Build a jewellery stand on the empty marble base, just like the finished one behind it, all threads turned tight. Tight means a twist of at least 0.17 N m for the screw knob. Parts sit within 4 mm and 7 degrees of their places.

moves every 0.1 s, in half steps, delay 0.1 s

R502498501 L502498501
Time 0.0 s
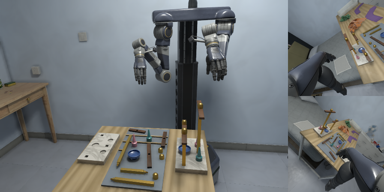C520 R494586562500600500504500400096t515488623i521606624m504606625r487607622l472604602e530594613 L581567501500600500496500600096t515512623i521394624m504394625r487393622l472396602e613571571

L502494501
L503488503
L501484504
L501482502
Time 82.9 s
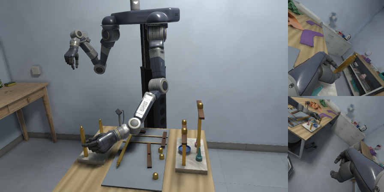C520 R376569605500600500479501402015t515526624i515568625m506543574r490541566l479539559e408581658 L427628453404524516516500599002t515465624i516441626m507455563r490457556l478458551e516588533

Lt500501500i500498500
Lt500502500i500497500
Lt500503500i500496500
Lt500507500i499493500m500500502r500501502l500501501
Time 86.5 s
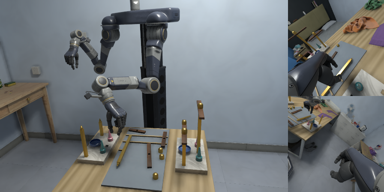C520 R376569605500600500479501402015t515526624i515568625m506543574r490541566l479539559e408581658 L461618461492599487415500553015t515474624i515432626m506457574r490459566l479460559e504586530

L522498504524474489500
L522498504524476489500
L521500502522478490500
L519502501521478492500e459480493
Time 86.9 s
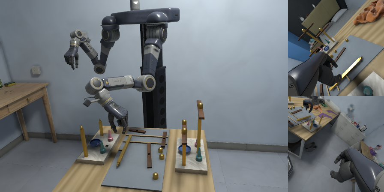C520 R376569605500600500479501402015t515526624i515568625m506543574r490541566l479539559e408581658 L466618463502600505407500536015t515474624i515432626m506457574r490459566l479460559e497580523

L515512502519480495500e444484509
L509544504519482495500e454476498
L506566500517482495500
L504558501510488499500
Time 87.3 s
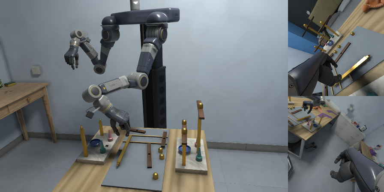C520 R376569605500600500479500402015t515526624i515568625m506543574r490541566l479539559e408581658 L468625464505598521402500521015t515474624i515432626m506457574r490459566l479460559e488575522

L504538501
L504516501500500500500
hold
hold
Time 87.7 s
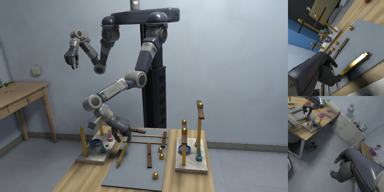C520 R376569605500600500479501402015t515526624i515568625m506543574r490541566l479539559e408581658 L469632464504597524402500517015t515474624i515432626m506457574r490459566l479460559e486572519

L502500501
hold
hold
hold
hold
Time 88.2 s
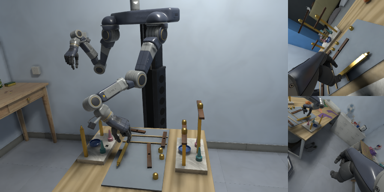C520 R376569605500600500479501402015t515526624i515568625m506543574r490541566l479539559e408581658 L469632464504597524402500517015t515474624i515432626m506457574r490459566l479460559e486572519

hold
hold
L502500499
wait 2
L502500501
L502512501
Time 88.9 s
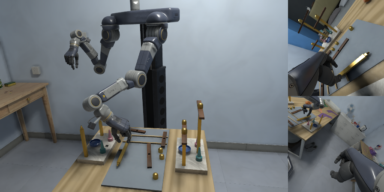C520 R376569605500600500479501402015t515526624i515568625m506543574r490541566l479539559e408581658 L469632464504597524402500517015t515474624i515432626m506457574r490459566l479460559e486572519

L502528501
L502542499
L502546499
L502534501
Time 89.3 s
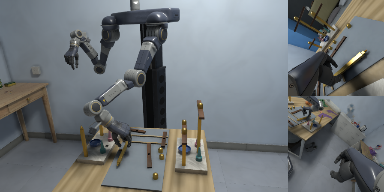C520 R376569605500600500479501402015t515526624i515568625m506543574r490541566l479539559e408581658 L469641463505597524402500517015t515474624i515432626m506457574r490459566l479460559e484569517

L502520501
hold
hold
hold
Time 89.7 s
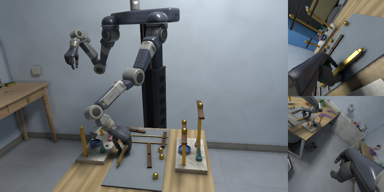C520 R376569605500600500479500402015t515526624i515568625m506543574r490541566l479539559e408581658 L469644463504597524402500517015t515474624i515432626m506457574r490459566l479460559e483568516

Lt500496500i500506500
Lt500495500i500507500
L503500503t500495500i501507500
Lt500495500i501507500
Lt500495500i501507500
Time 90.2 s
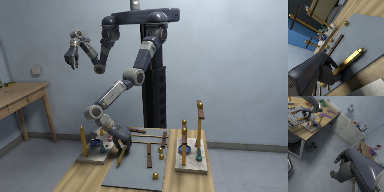C520 R376569605500600500479501402015t515526624i515568625m506543574r490541566l479539559e408581658 L469643463504597524402500517007t515470625i516439626m506456574r490459566l479460559e483568516

Lt500495500i501507500
Lt500498499i500504499
Lt500493498i501508497m500500499r500500499l500500499
Lt501488496i502512495m500500497r500500497l500500497
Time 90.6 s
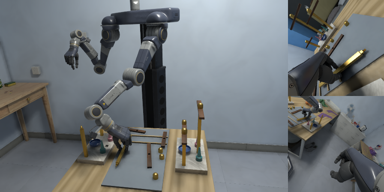C520 R376569605500600500479501402015t515526624i515568625m506543574r490541566l479539559e408581658 L469643463504597524402500517004t515469625i516443627m506456574r490459566l479460559e483568516

Lt501485495i502514494
Li502513495m500500497r500500497l501500498
L504494501t501485496m500500497r500500497l501499498
L504486501m500500497l501499498
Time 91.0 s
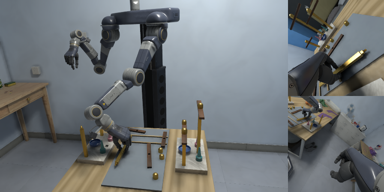C520 R376569605500600500479501402015t515526624i515568625m506543574r490541566l479539559e408581658 L469644463504597524402500517003t515468624i516444626m506456571r490459563l479460557e483568516

L502478499i502514495m500500497r500500497l500500498
L501474502m500500497l500500498
L501476502m500500497r500499497l500500498
L502482501
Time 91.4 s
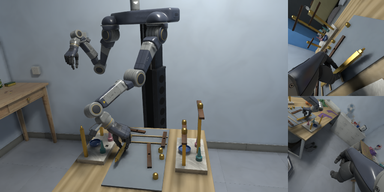C520 R376569605500600500479501402015t515526624i515568625m506543574r490541566l479539559e408581658 L469640463504597524402500517003t515467625i516444626m506456567r490460559l479460554e484570518

Lm500500497l500499498
Lr499499498
L502496501
Lm500499499r499499499
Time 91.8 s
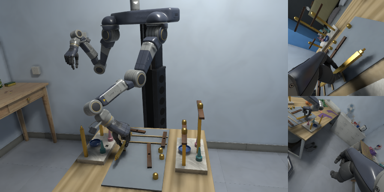C520 R376569605500600500479501402015t515526624i515568625m506543574r490541566l479539559e408581658 L469638464505597524402500517003t515467625i516444626m506456564r490458557l478459552e485571518

L502498501
hold
L500494500
L501492502
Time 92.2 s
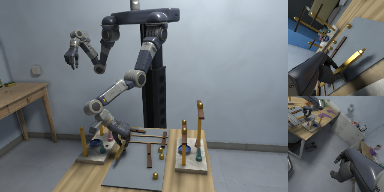C520 R376569605500600500479501402015t515526624i515568625m506543574r490541566l479539559e408581658 L469638463504597524402500517003t515467625i516444626m506455563r490458556l478459551e485571518

L502492501
hold
hold
hold
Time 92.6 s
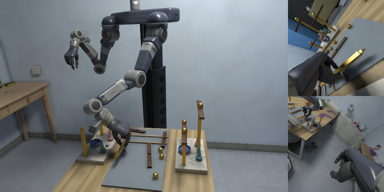C520 R376569605500600500479501402015t515526624i515568625m506543574r490541566l479539559e408581658 L469637463504597524402500518003t515467625i516444626m506455563r490458556l478459551e485571518

R502494501 L502494501
R502482501e499484498 L502482501e497480497
R502466501e501466498 L502466501e497460497
R502454501e498456501 L501452502e498454499
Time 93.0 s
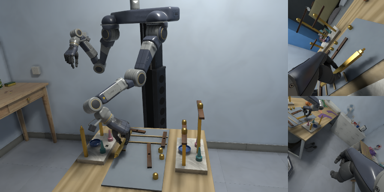C520 R376565605500600500479501402015t515526624i515568625m506543574r490541566l479539559e408577658 L469633463505597524402500517003t515467625i516444626m506455563r490458556l478459551e485567518

R502448501e490452503 L502446501e500458500
R502450501e490454503 L502450501e499458498
R502458501e498460501 L502458501e499456496
R502462501e503462497 L502462501e497456497
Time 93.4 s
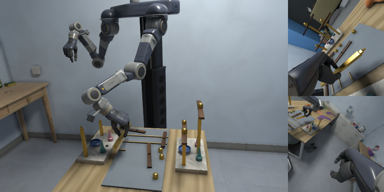C520 R376554605500600500479501402015t515526624i515568625m506543574r490541566l479539559e406567659 L469622463504597524402500517003t515467625i516444626m506455563r490458556l478459551e485559518

R502472499e513468494 L502470501e497454497
Re512484497 Le497470497
R502496501
R502498501
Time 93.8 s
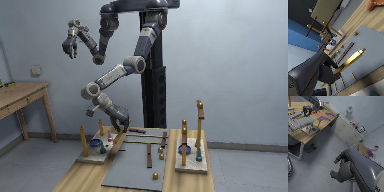C520 R376551605500600501479501402015t515526624i515568625m506543574r490541566l479539559e408563658 L469619464504597524402500517003t515467625i516444626m506455563r490458556l478459551e485553518

hold
hold
L506494498503502503500
L508494498505504509500
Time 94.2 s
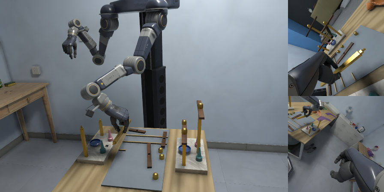C520 R375551605500600500479501402015t515526624i515568625m506543574r490541566l479539559e408563658 L469618463504597524402500518003t515467625i516444626m506455563r490458556l478459551e485553518

L511490495509510516500
L514488492512514522500
L516486489513516525500
L514488490514520527500
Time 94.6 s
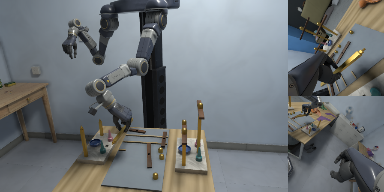C520 R376551605500600500479501402015t515526624i515568625m506543574r490541566l479539559e408563658 L471616462494595532404485525003t515467625i516444626m506455563r490458556l478459551e489556519

L510494493512520528500
L509504495510520528500
L508510498508522529500
L506514500506522529500
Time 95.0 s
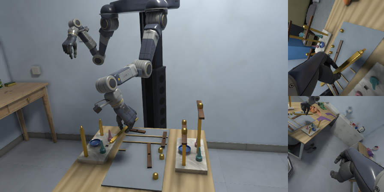C520 R376551605500600500479501402015t515526624i515568625m506543574r490541566l479539559e408563658 L472617461478587543417460539003t515467625i516444626m506455563r490458556l478459551e495559520

L504514501506520529500
L503514503504520528500
L502512506502522529500
L498510509502522529500
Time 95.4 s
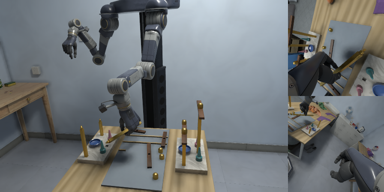C520 R376551605500600500479501402015t515526624i515568625m506543574r490541566l479539559e408563658 L472620461467580551435442550003t515467625i516444626m506455563r490458556l478459551e499562523

L496508509500520529500
L494506510498520530500t503486496r500499500
L494504510496520530500
L493502512494520531500
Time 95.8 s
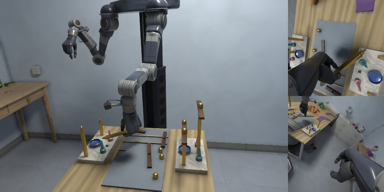C520 R376551605500600500479501402015t515526624i515568625m506543574r490541566l479539559e408563658 L470621463459572556459430559003t515467625i516444626m506455563r490457556l478459551e503565526

L490498515494520531500
L488496516492518531500
L488494516490516532500
L486492516488516532500
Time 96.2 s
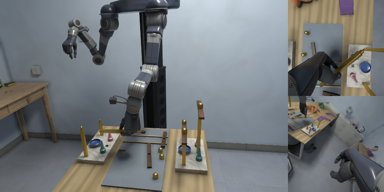C520 R376551605500600500479501402015t515526624i515568625m506543574r490541566l479539559e408563658 L467621466452565558482427566003t515467625i516443626m506455563r490457556l478459551e505568530

L486490516488514530500
L484488517486512531500
L482484517486510531500
L480480518484510531500
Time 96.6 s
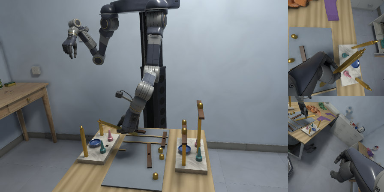C520 R376551605500600500479501402015t515526624i515568625m506543574r490541566l479539559e408563658 L463618470442558557509434575003t515467625i516443626m506455563r490457556l478459551e508571538

L480478518482508532500
L479476514481504530500
L478472512479502531500
L478468512479500531500
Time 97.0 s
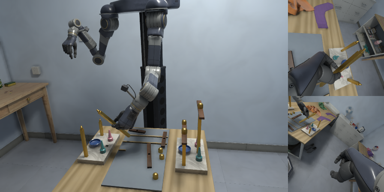C520 R376551605500600500479501402015t515526624i515568625m506543574r490541566l479539559e408563658 L458613473433552553525448582003t515467625i516444626m506455563r490457556l478459551e509573544

L480464512479496529500
L479462508479494529500
L481464505476490527500
L482470503476488525500
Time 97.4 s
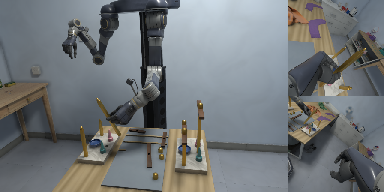C520 R376551605500600500479501402015t515526624i515568625m506543574r490541566l479539559e408563658 L452605474421544543531469590003t515467625i516444626m506455563r490457556l478459551e512575552

L484484500478486525500
L485502498480482524500
L489522497483480521500
L492532494488482516500
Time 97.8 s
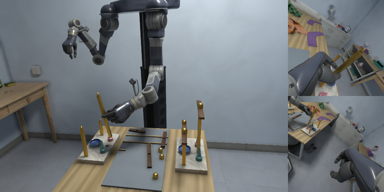C520 R376551605500600500479501402015t515526624i515568625m506543574r490541566l479539559e408563658 L448603473409534525523490597003t515467625i516444626m506455563r490457556l478459551e515576560

L497534497492488508500
L500530500
L502516501
hold
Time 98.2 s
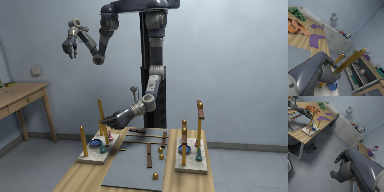C520 R376551605500600500479501402015t515526624i515568625m506543574r490541566l479539559e408563658 L447610472406530517517496599003t515467625i516444626m506455563r490457556l478459551e516576562

L502500501
hold
hold
hold
L502498501501502502500
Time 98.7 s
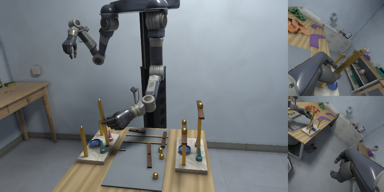C520 R376551605500600500479501402015t515526624i515568625m506543574r490541566l479539559e408563658 L447610472406530517517496599003t515467625i516444626m506455563r490457556l478459551e516576562

L502502501501502504500
L502506501500504506500
L502506501498504509500
L502504499500504506500
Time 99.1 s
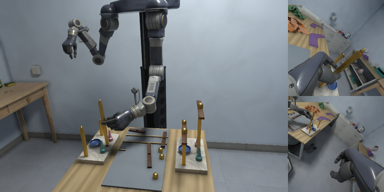C520 R376551605500600500479501402015t515526624i515568625m506543574r490541566l479539559e408563658 L447611473406528519519496598003t515467625i516444626m506455563r490457556l478459551e515576561

L502502501501504504500
hold
Lt501486496
hold
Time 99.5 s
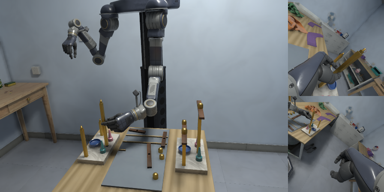C520 R376551605500600500479501402015t515526624i515568625m506543574r490541566l479539559e408563658 L447612473405524521521497598003t515467625i516444626m506455563r490457556l478459551e514575559

hold
hold
L502502499498500501500
L502504499498500499500
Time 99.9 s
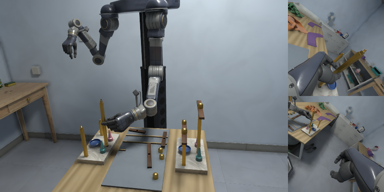C520 R376551605500600500479501402015t515526624i515568625m506543574r490541566l479539559e408563658 L447612473405524521521497598003t515467625i516444626m506455563r490457556l478459551e514575559

L502508499
L502510499
L502510501
L503512503
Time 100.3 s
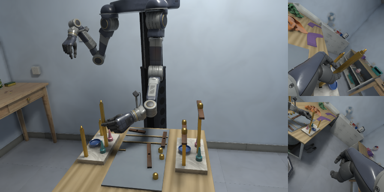C520 R376551605500600500479501402015t515526624i515568625m506543574r490541566l479539559e408563658 L447613472405525521521498598003t515467625i516444626m506455563r490457556l478459551e514575558

hold
hold
hold
hold
